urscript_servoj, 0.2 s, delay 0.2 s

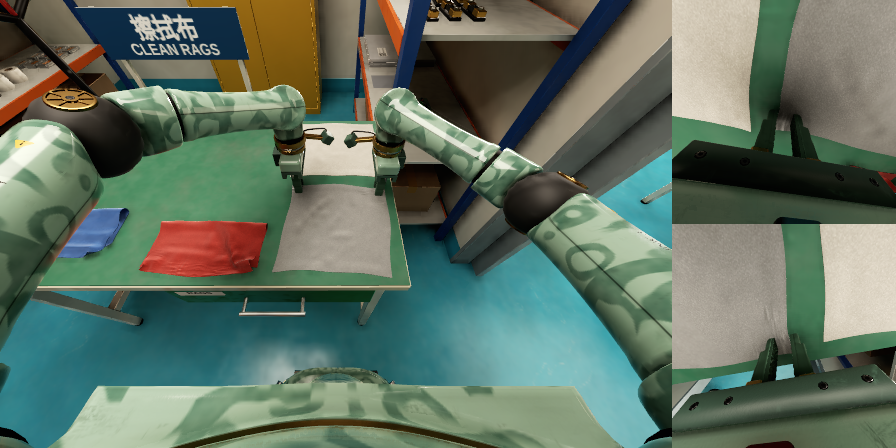R joints 79 16 -67 66 104 -118 -5, 600 -115 813, -2 0 -100, 100 -1 -2, 19. L joints 101 13 -110 60 126 -87 -18, 611 102 813, -2 0 -100, -100 0 2, 20. Torso joints 242. Base. Head 0 56. Camera 178 0 1264, 56 0 -83, 0 -100 0
servoj([1.3780, 0.2720, -1.1695, 1.1515, 1.8120, -2.0605, -0.0893]) # right
rq_move(210) # right
servoj([1.7647, 0.2195, -1.9173, 1.0555, 2.1946, -1.5141, -0.3171]) # left
rq_move(208) # left
set_torso([0.242])
set_base([0.000, 0.000, 0.0000])
set_head([0.0004, 0.9794])

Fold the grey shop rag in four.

servoj([1.3698, 0.2853, -1.1742, 1.1834, 1.8133, -2.0598, -0.0705]) # right
rq_move(227) # right
servoj([1.7668, 0.2313, -1.9218, 1.0885, 2.1841, -1.5033, -0.2993]) # left
rq_move(228) # left
set_base([0.000, 0.000, 0.0002])
